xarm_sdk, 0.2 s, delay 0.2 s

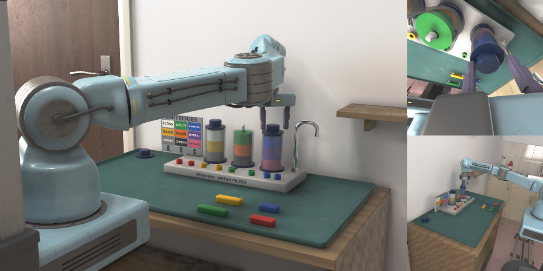R 731 -92 161, 1 0 -100, 63 -78 1, 52. Base. Camera -558 -664 445, 84 50 -22, 51 -86 0
arm.set_servo_cartesian([730.8, -91.9, 160.7, 179.6, -0.5, 38.8])
arm.set_gripper_position(610)
base.move(0.0, 0.0, 0.0)

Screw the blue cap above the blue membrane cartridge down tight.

arm.set_servo_cartesian([735.4, -93.2, 158.9, 179.7, -0.5, 30.8])
arm.set_gripper_position(345)
